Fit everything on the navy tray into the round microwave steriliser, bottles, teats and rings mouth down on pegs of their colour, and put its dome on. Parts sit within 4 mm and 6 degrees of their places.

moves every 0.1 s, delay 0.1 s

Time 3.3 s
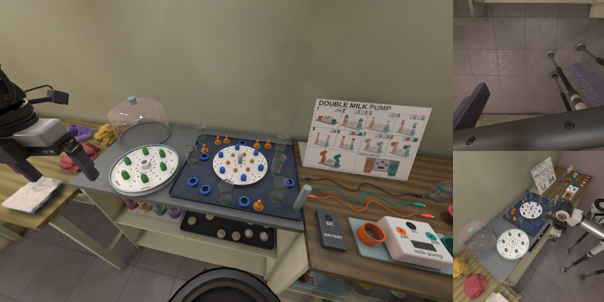C541 R411565309500600500600500503110e417538224

hold
R500497500
R500491500e500491500
R500486500e500485500
R500487500e500485499
R500493500
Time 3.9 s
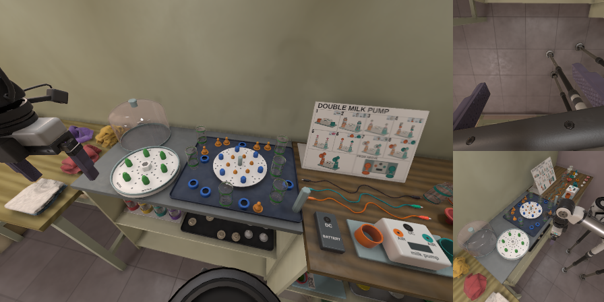C541 R411565309499600500600501503110e417539224

hold
hold
hold
hold
Re495507502
Re490517506
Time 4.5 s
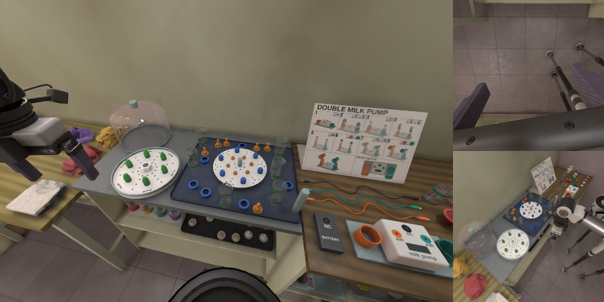C541 R411565309499600500600501503110e416539224

Re488522509
hold
hold
hold
B503500502
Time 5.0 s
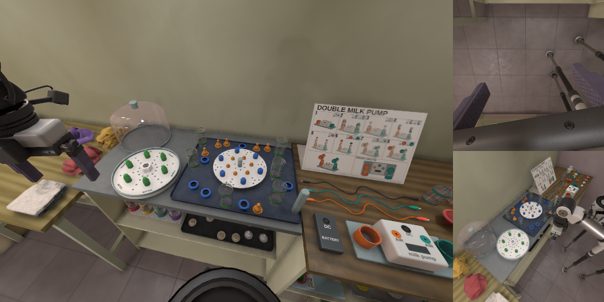C541 R411565309499600500600501503110e413545227

B514499509
B529497519
B541496526
B545496528
B539496525
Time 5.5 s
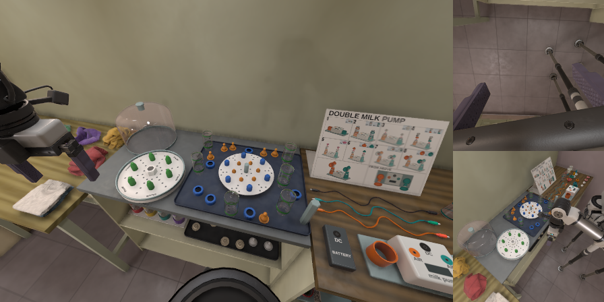C541 R411565309499600500600501503110e413545226

B525498516
hold
hold
hold
hold
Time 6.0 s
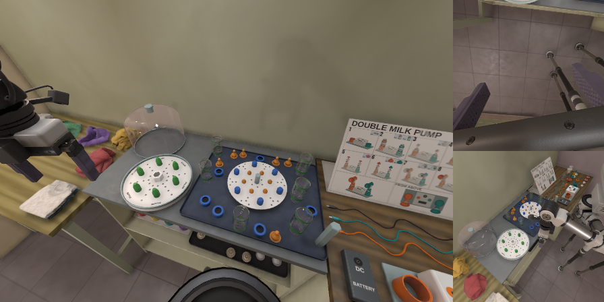C541 R411565309500600501600500503110e413545227

hold
hold
hold
R508502502500502500500e504492498
R518504505500505500500e506487496
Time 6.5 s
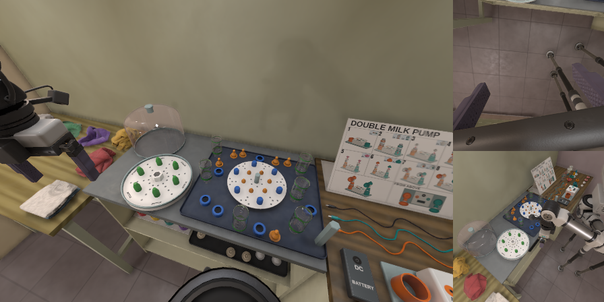C541 R412566309499600500600500502110e414544226

R530507508500509500500e503490502
R540510511500512500500e499497509
R548512513500514500500e497500514
R551512513500514499500e496500518
R552512512500515499500e496499521
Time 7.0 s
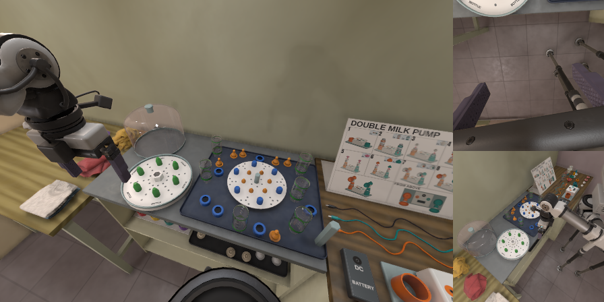C541 R431570314499600500598501482110e414541231

R553513511500515500500e496499524
R553513510501515500500e497499527
R552513508500515499500
R552513507500516499500
R553513506500516499500
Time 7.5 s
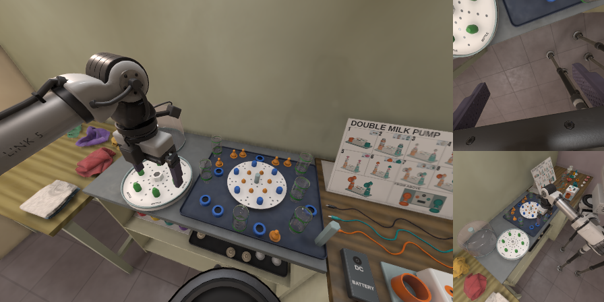C541 R460578320499600500589501455110e412540248

R553513505500515499500
R553513504500515500460
R553513502500516500460
R553514501500515499460e511506553
R554514500500515499500e515507556
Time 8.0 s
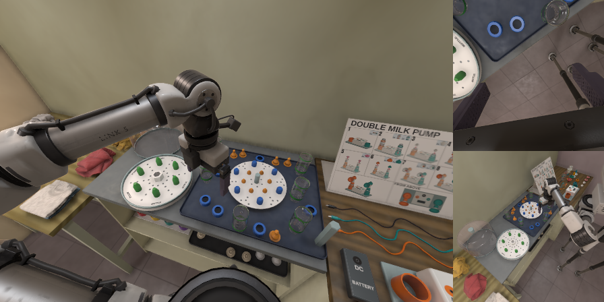C541 R489585322499600500572501431110e416539273

R553514499500515499460e521503554
R553513497500516500460e526507557
R553513495500516500466e531509557
R553514495500515499500e536505551
R552515494500515499500e540512551
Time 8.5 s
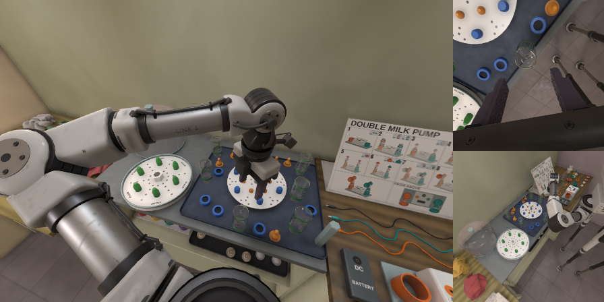C541 R521593320500600500547500412043e432542303

R552514493501515499500e545514549
R553515491500515499500e549505541
R552515490500515500500
R551515489500515500500
R551515488500515499500
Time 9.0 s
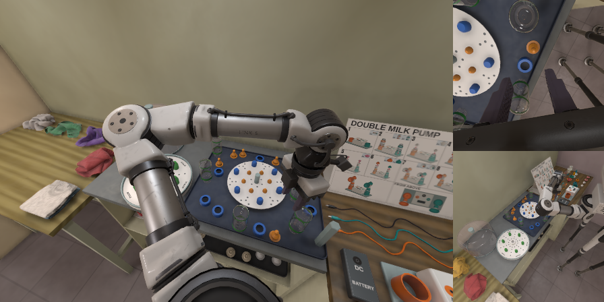C541 R546601316500600500523500403043e459545326

R550516487500515499500e554502520
R548516487500514499500
R543515487501512499500
R531514490500509500500
R518511494500505500500
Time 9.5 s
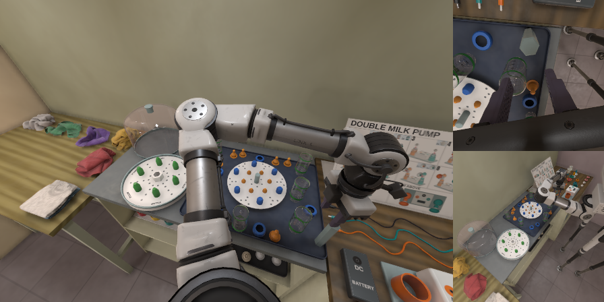C541 R572610308500600500496500400043e486548334

R508506498500502499500
hold
hold
hold
R501503500500503500500
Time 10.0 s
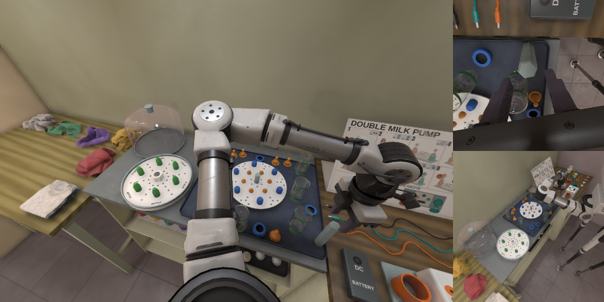C541 R575611308501600500494500400043e488549335

R502508500501506500500e503502501
R501515500501509500500e503506502
R501520500500513500500e502510503
R501523500500516500500
R500525500500517500500
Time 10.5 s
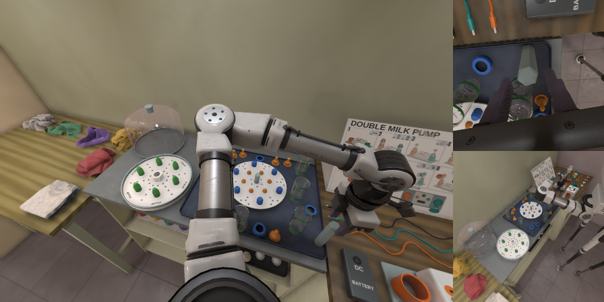C541 R575618308501600501477501403043e489553336

R500526500500517500500
R500525500500517500500
R500524500500516500500
R500522500500514500500e502510502
R500518500500509500500
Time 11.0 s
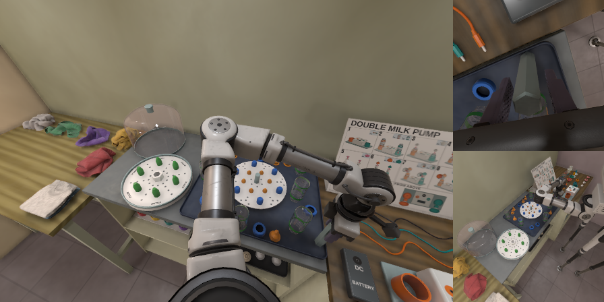C541 R575633308500600500447500416043e491562338

R500514500
R500508500500501500500
hold
R500500500
R500500500500500500460
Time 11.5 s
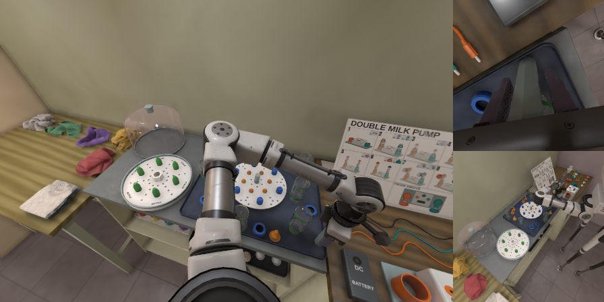C541 R576637308500600500443500418043e491564338

R500500500500500500460
R500500500500500500460
hold
R500500500500500500465
hold
hold
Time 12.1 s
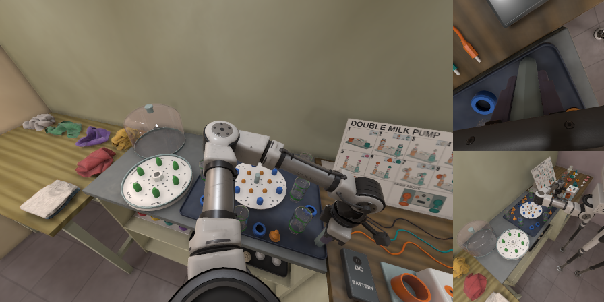C541 R576637308500600500443500418025e491564338

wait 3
R500492500
R499481500
R499467500e496482497
R500455500500499500500e494476496
R498448501e493474494
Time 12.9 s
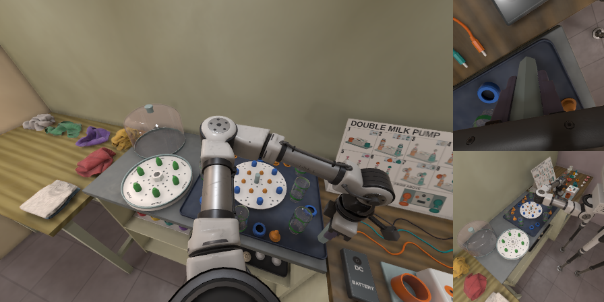C541 R575621308501600501444501417025e489557337

R492447503500499500500e488476493
R479454509500497500500e473481492
R465464515500494500500e458487490
R455476519500493500500e449494487
R451484521499493500500e446499484
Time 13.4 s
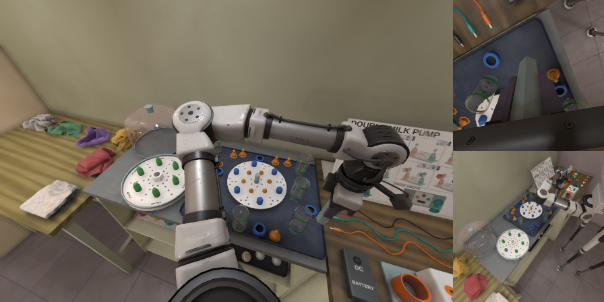C541 R561602314501600501450502413025e472548332

R450490522499492501500e446504482
R449494522500492501500e447506478
R448497522500492501500e449508475
R448499522500492501500e451510473
R448500522500492500500e455511470
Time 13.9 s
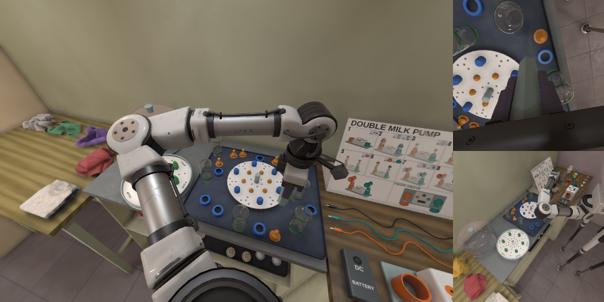C541 R533598326501600500464501407025e443552319

R448502522500492500500e458513468
R448504522500492501500e463512468
R449504522501492501500
R449505521500492501500e471502465
R448506521500492500500e475493462
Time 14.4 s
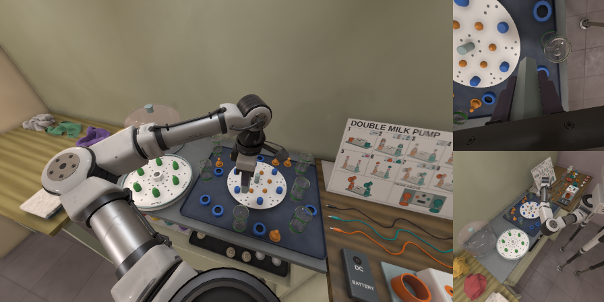C541 R502601338500600500480500402025e424558300

R449506522500492500500e478498466
R449507522501492500500e482508472
R449508522501492501500e485510476
R449509522500493501500e488510480
R449509522500493501500e491507483
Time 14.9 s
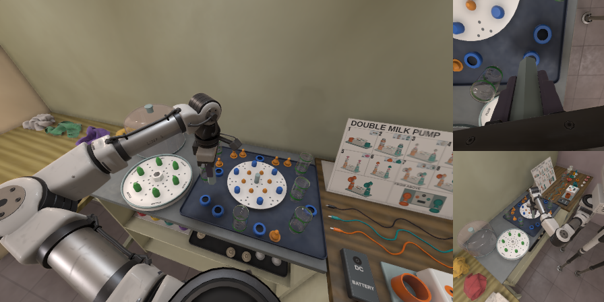C541 R477604349500600501493501400025e414561285

R449510521500492501500e493507486
R450510521500492500500e494507488
R450511521500492500500e495509491
R449511522501492501500e497508495
R450512522501492501500e498507497
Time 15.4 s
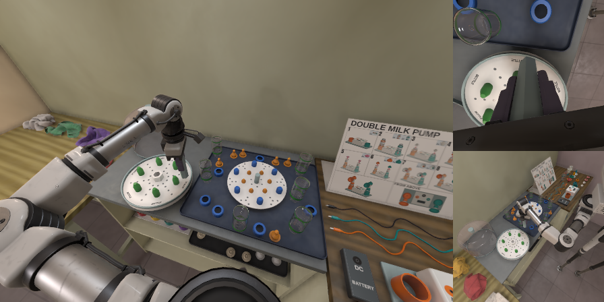C541 R449610361500600500508500400025e411565280

R450513521500492500500e500506502
R451514521500493500500e501506504
R453515521501493501500e502505506
R458515519501493501500
R470513514500495501500
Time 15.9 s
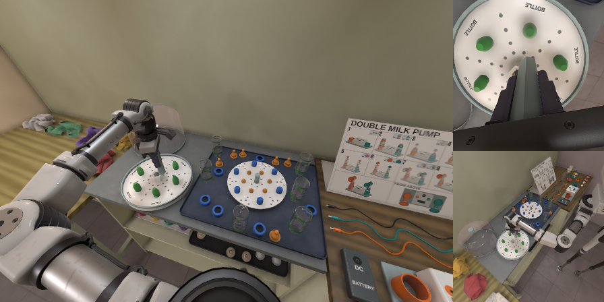C541 R421618372500600500523500403025e412569282

R482510509500497501500
R492506505
R498502502501500500500
hold
hold
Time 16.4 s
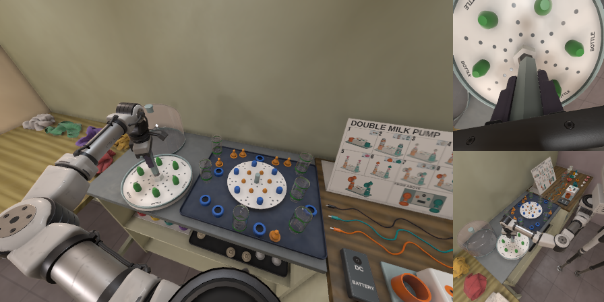C541 R418621374500600501524501403025e412571283

hold
R500504502500501500500
R500508504
R500511503500501500500
R500512501
R500513500
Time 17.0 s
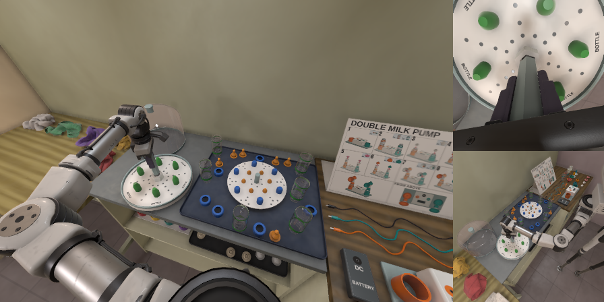C541 R418624375500600501523501403025e412573284

R500513500
R500514500
R500517500e499504500
R500519500
R500517500
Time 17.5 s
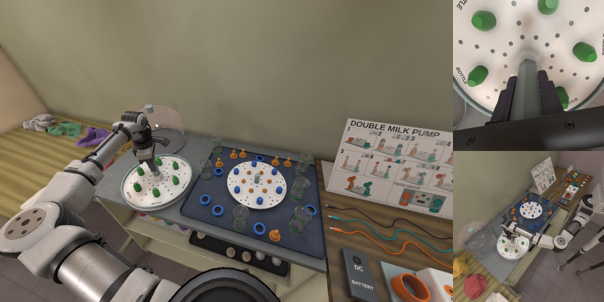C541 R417631375499600501523501403025e412575285

R501512500
hold
hold
R500503500
R500500500500500500510
hold
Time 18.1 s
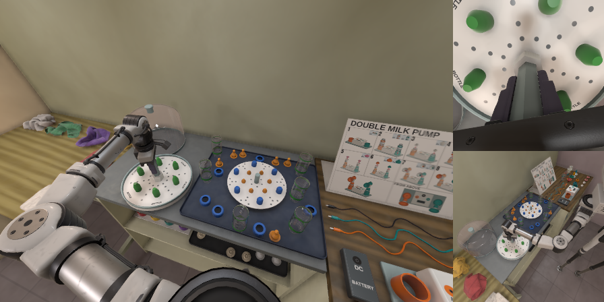C541 R417632375500600501523501403025e412576284

hold
hold
hold
hold
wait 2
R500491500
